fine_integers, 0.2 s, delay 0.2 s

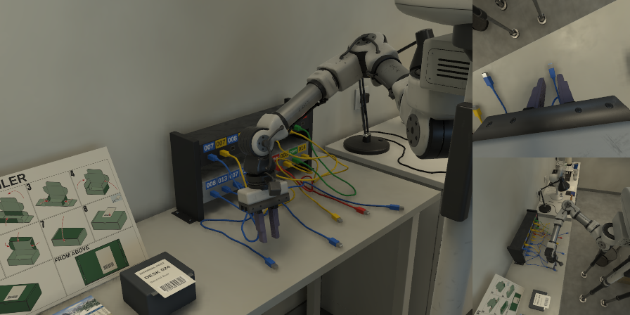R 557 137 841, -20 3 -98, 17 99 0, 24. Camera -183 848 1457, 71 -60 -38, -65 -76 -3
55668,13686,84139,-2485,-29268,-203,2396

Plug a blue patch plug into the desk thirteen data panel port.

55718,13636,80909,-2430,-29337,-228,2396
